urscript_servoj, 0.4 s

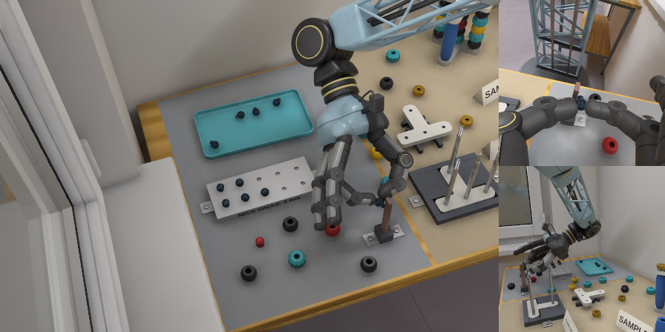R joints 15 67 52 93 -17 97 -58, 500 208 869, -87 -9 -48, -19 97 16, 7, tips 0 -17 158, 30 94 176, 0 14 161, -30 94 176. Torso joints 448. Base. Camera -47 462 1715, 62 -6 -78, -19 -98 -8
servoj([0.2595, 1.1775, 0.9151, 1.6187, -0.3035, 1.6955, -1.0080])
rq_move(243)
set_thumb([0.000, -0.017, 0.158])
set_index([0.030, 0.094, 0.176])
set_middle([0.000, 0.014, 0.161])
set_ring([-0.030, 0.094, 0.176])
set_torso([0.448])
set_base([0.000, 0.000, 0.0000])

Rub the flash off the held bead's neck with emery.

servoj([0.2642, 1.1827, 0.9130, 1.6273, -0.3107, 1.6864, -1.0089])
rq_move(255)
set_thumb([0.000, -0.007, 0.152])
set_middle([0.000, -0.002, 0.152])
set_torso([0.447])
set_base([0.000, 0.000, 0.0002])
